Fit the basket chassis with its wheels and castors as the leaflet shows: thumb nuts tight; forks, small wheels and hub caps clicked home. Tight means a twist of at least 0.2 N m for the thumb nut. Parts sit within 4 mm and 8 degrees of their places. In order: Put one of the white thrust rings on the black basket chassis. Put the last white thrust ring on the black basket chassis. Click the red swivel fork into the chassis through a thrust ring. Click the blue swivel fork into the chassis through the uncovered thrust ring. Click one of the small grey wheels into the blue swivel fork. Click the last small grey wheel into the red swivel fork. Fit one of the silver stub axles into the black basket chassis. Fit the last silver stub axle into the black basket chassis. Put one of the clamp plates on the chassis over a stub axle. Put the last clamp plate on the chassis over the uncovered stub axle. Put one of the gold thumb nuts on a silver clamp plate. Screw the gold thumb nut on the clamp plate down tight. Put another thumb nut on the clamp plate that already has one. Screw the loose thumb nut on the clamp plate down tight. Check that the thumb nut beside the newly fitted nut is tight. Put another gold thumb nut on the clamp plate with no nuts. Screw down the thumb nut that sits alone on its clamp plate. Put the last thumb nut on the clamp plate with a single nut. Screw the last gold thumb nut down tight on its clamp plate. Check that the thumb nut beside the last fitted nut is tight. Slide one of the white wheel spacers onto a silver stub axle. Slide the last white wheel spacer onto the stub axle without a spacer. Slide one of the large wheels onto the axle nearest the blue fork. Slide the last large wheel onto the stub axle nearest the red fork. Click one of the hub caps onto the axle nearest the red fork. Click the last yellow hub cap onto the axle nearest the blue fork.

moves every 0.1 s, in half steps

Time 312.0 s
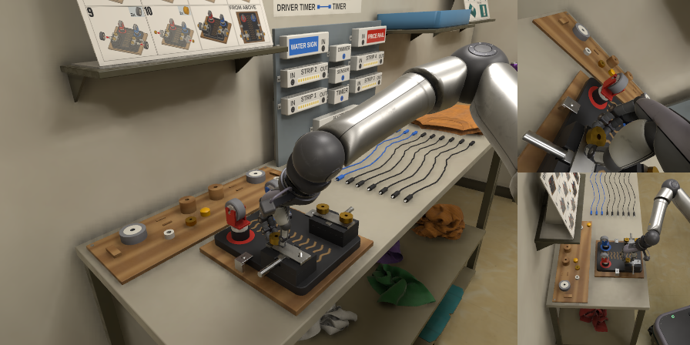C524 R504587381501600498459502591019t512523604i521554605m504554605r492536547e583523391

R498496497504634502500
R498496497504590502500
R498496497503548501500t503513497i498495498m501496498
hold
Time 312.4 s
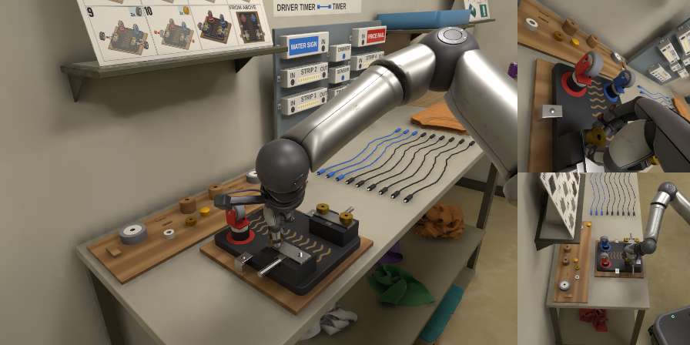C524 R504587381500600500507500600019t512523604i520554605m505554605r492536546e568516386

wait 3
Rt502507498i500497499m500496499
Rt500501500i500499500m500499500
Rt500499500i500501500m500501500
Rt500497500i500503500m500503500
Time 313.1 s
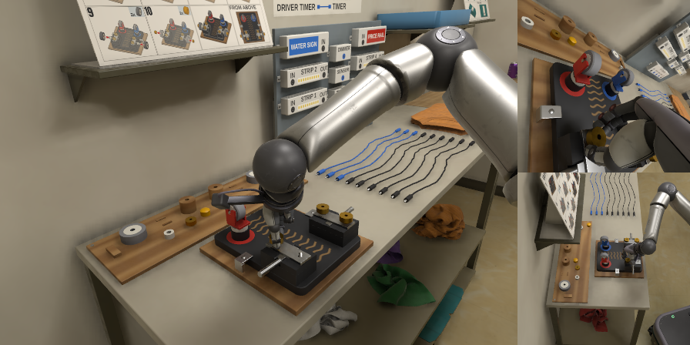C524 R504587381500600500508500600021t511522604i520555605m505556606r492536546e567516385

R499498498t501497500i500504500m500504500
hold
Rr500499502
Ri500501500r500498505
